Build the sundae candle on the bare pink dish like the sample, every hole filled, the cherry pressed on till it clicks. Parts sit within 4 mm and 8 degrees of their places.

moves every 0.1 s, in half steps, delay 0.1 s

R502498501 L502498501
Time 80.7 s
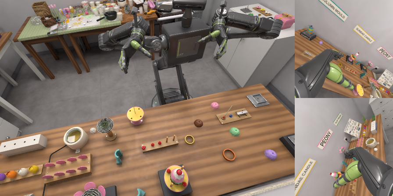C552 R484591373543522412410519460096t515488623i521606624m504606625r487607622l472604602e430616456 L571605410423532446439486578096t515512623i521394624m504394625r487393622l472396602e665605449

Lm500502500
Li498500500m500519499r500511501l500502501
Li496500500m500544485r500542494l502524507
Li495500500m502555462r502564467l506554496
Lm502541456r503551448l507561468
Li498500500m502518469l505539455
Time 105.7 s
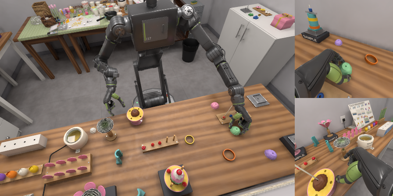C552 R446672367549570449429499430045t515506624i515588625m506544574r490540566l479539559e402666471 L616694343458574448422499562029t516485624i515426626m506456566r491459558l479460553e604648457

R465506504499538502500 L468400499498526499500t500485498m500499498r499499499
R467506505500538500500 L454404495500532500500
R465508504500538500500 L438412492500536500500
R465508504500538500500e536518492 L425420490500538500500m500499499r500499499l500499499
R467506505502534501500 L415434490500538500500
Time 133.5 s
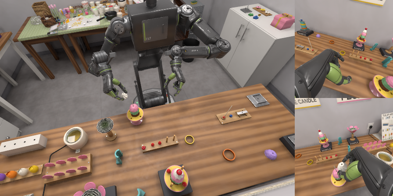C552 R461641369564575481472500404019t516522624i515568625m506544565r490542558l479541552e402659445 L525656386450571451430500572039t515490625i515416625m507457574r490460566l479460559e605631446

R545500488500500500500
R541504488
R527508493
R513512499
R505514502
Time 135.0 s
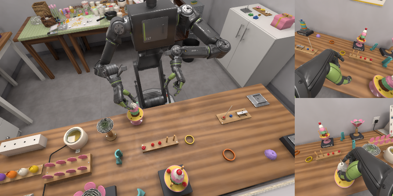C552 R471658365564574482472500404020t516522624i515568625m506544565r490542558l479541552e409666450 L525656386450571451430500572039t515490625i515416625m507457574r490460566l479460559e605631446

hold
Rt501503500i500497500
Rt499500500i500500501
Rt500498500i500502500
Rt500496500i500504500
Rt500493500i500509499m500500502r500500502l500499502
Rt500495500m500499506r500499505l500500503
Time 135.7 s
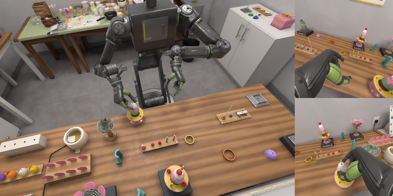C552 R471658365564575482472500404024t516519624i515572626m506544565r490542558l478541552e409666450 L525656386450571451430500572039t515490625i515416625m507457574r490460566l479460559e605631446

Rt499498500m500500506l500500503
Rm500500506r500499504l500500503
R501496503r500499503
Rm500500503r500500502
R494488504r500500502l500500501
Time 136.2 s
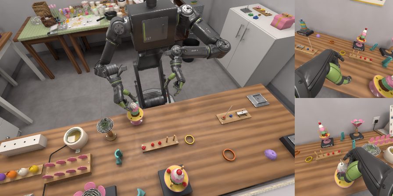C552 R471658365564575482472500404031t515515624i515579625m506543573r490540565l478541557e409666450 L525656386450571451430500572039t515490625i515416625m507457574r490460566l479460559e605631446

R481476507
R474458508e474478490
R472446509l501499501
R483440503
R506444496
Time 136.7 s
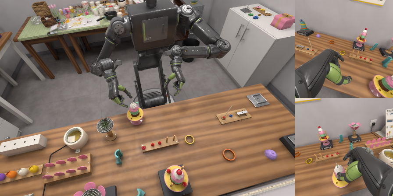C552 R465649367564575481472500404031t515515624i515579625m506543574r490540566l478540558e404662448 L525655386450571451430500572039t515490625i515416625m507457574r490460566l479460559e605631446

R538454484l500499501
R565464472
R580474468
R578490467500502500500
R573508465500508500500l501500500
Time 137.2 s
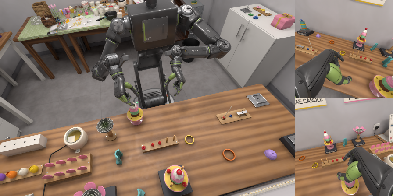C552 R479639360564575482472500404031t515515624i515579625m506543574r490540566l478539559e412657432 L525656385450571451430500571039t515490625i515416625m507457574r490460566l479460559e605631446

R569526459498518499500
R565542455498524499500
R561558453497526501500
R552564453497524501500
R541564459498520499500
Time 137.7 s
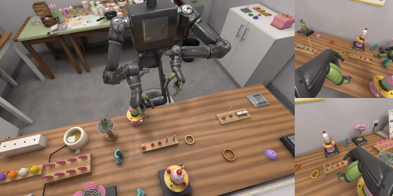C552 R496651347560575470455500411031t515515624i515579625m506543574r490540566l479539559e430661425 L525656386450571451430500572039t515490625i515416625m507457574r490460566l479460559e605631446

R533564460500512500500
R538572456500506500500e533506500
R539576452
R541578453
R540570461
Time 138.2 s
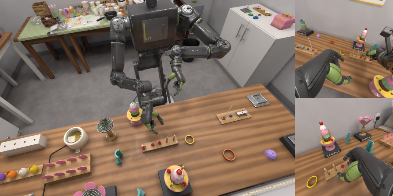C552 R505668335557575466449500414031t515515624i515579625m506543574r490540566l479539559e442663424 L525656386450571451430500572039t515490625i515416625m507457574r490460566l479460559e605631446

R535556472e524488485
R529540480e513484482
R522532486e517488488
R517520492
hold
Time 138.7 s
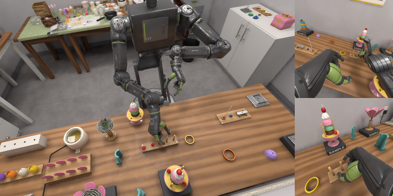C552 R515682327557574466449500414031t515515624i515579625m506543574r490540566l479539559e449661422 L525656386450571451430500572039t515490625i515416625m507457574r490460566l479460559e605631446

R500500500
hold
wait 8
R497498503t500505500i500495500
R497500503
Rt500505500
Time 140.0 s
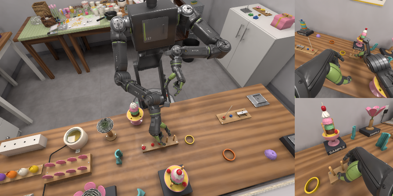C552 R515684326557574466449500414027t515517625i515576625m506543574r490540566l479539559e450661421 L525656386449571451430500572039t515490625i515416625m507457574r490460566l479460559e605631446

R499500502t500504500i500496500
Rt500504500i500496500
Rt500504500i500496500
Rt500505500i500496500
Rt500505500i500496500
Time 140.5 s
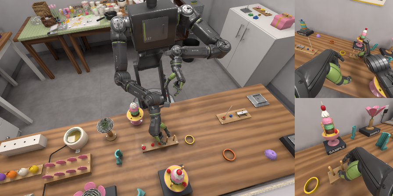C552 R515684326557574466449500414018t515524625i515571625m506543574r490540566l479539559e450661422 L525656386449571451430500572039t515490625i515416625m507457574r490460566l479460559e605631446

Rt500505500i500496500
Rt500505500i500496500
Rt500505500i500496500
Rt500505500i500496500
Rt500505500i500496500
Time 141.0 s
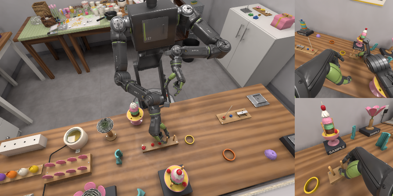C552 R515684326557574466449500414008t515531625i516565625m506543574r490540566l479539559e450661422 L525656386449571451430500572039t515490625i515416625m507457574r490460566l479460559e605631446

Rt500505500i500496500
Rt499505500i500496500
Ri500496500
Rt500502500i501496500
Rt500503499i500498499
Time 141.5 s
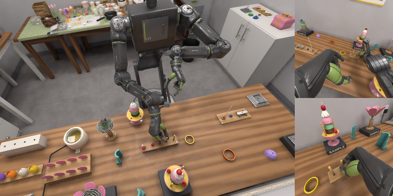C552 R515684326557574466449500414000t515538625i516559625m506543574r490540566l479539559e450661422 L525656386449571451430500572039t515490625i515416625m507457574r490460566l479460559e605631446

Rt501507497i501495498m500500498r500500498l500500499
Rt501510497i501493498m500500497r500500497l500500497
Ri501493498m500500497l501500497
R499496502t501507498i501492498m500500497r500500497
Rm500500497r500500497l501501498
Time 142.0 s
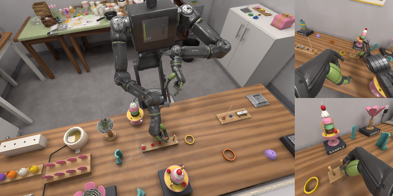C552 R515684326557574466449500414000t515540624i516558625m506544572r490540564l479539557e450661422 L525656386449571451430500572039t515490625i515416625m507457574r490460566l479460559e605631446

R499494502m500500497l500500498
R499484502m500500497r500500497l500500498
R499468502m500500497l500500498
R498456505500498500500
R494450508500496500500m500500497r500501497l500501498
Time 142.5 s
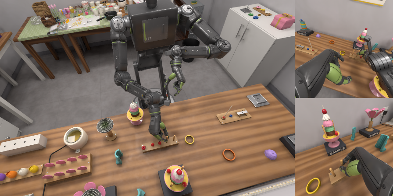C552 R515680326557574466449500414000t515539624i516558625m506544567r490540560l479540553e450660421 L525656386449571451430500572039t515490625i515416625m507457574r490460566l479460559e605631446

R484446517500488500500
R474444528500480500500
R469450534500470500500m500501498r500501499l500501499e433488494
R468454536500464500500e426482493
R466456537500462500500e427478496
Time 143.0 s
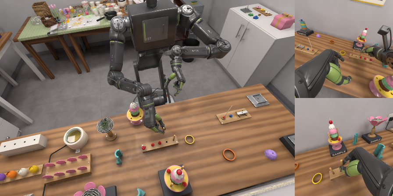C552 R511668332562574474462500408000t515539624i516558625m507544564r490541557l478541552e440658420 L525656386449571451430500572039t515490625i515416625m507457574r490460566l479460559e605631446

R466460537500462500500r499501499
R464462536501460498500
R462462535501460498500
R457464531500460500500
R452468529500462500500
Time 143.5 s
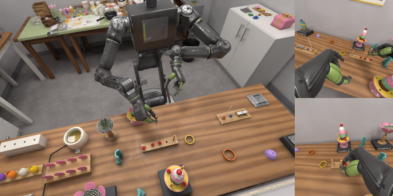C552 R501657342567575497497500400000t515539624i516558625m507545563r489542556l478541551e421652420 L525656386449571451430500572039t515490625i515416625m507457574r490460566l479460559e605631446

R446474522503462499500
R441480513503460499500
R439486503500460500500
R440490497500462500500
R441496491500460500500
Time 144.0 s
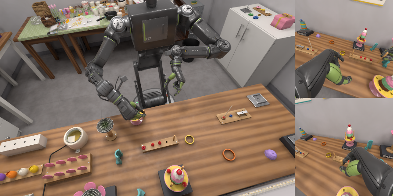C552 R484652347562575523535500406000t515539624i516558625m507545563r489542556l478541551e409644420 L525656386450571451430500572039t515490625i515416625m507457574r490460566l479460559e605631446

R443500485501460498500
R444506483500460500500
R444512483500462500500
R446518489500462500500
R451522497497464501500
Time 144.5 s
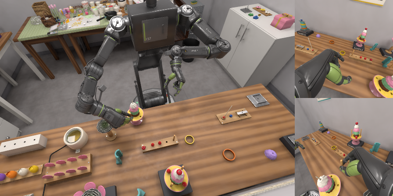C552 R468654344550574545566500425000t515539624i516558625m507545563r489542556l478541551e414636413 L525656385450571451430500572039t515490625i515416625m507457574r490460566l479460559e605631446

R465530510497470501500
R481536522500478500500
R498536530500486500500
R508530530499492502500
R508516521499496502500
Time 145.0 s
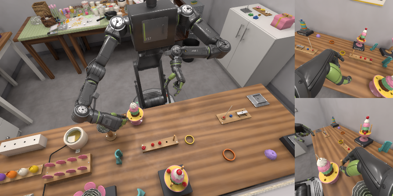C552 R461663348540574554581500441000t515539624i516558625m507545563r489542556l478541551e419633408 L525656385450571451430500572039t515490625i515416625m507457574r490460566l479460559e605631446

hold
hold
R501498503
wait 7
R503496503
R505496504
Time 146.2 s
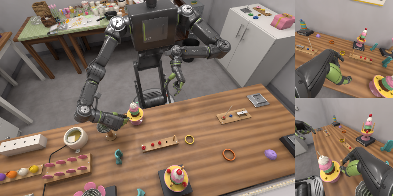C552 R462665349539574554581500442000t515539624i516558625m507545563r489542556l478541551e418635410 L525656385450571451430500572039t515490625i515416625m507457574r490460566l479460559e605631446

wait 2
R501498503
R502498505
R506502516502500496500
R511506529504500491500
R512506532504500491500
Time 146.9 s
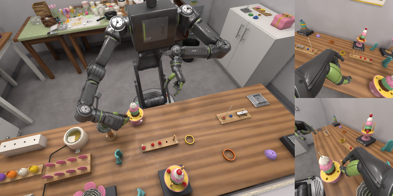C552 R463665350540574555581499442000t515539624i516558625m507545563r489542556l478541551e417636411 L525656385450571451430500572039t515490625i515416625m507457574r490460566l479460559e605631446

R510504526503500493500
R506502516
hold
hold
hold
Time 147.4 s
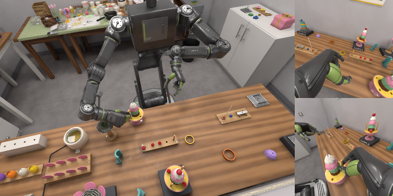C552 R465666355543570556581497442000t515539624i516558625m507545563r489542556l478541551e415641415 L525656386450571451430500572039t515490625i515416625m507457574r490460566l479460559e605631446

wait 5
R501498503
R501500503501500498500
R501502503
R503504503
R503506503
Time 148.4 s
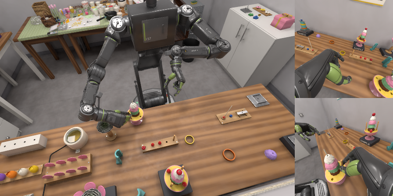C552 R465667355544570557581496442000t515539624i516558625m507545563r489542556l478541551e415641415 L525656385450571451430500572039t515490625i515416625m507457574r490460566l479460559e605631446

R503508503
R503508503
R502508505497500501500
R502508505497500503500
R502508505497500503500
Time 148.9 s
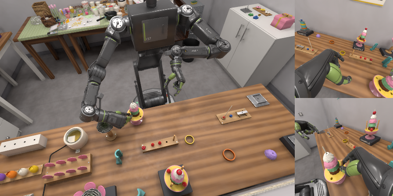C552 R465670356544570556581496442000t515539624i516558625m507545563r489542556l478541551e416642415 L525656385450571451430500572039t515490625i515416625m507457574r490460566l479460559e605631446

R502508505497500503500
R502506505
hold
hold
R501496503t500505498 L499478502t499497500i500504500
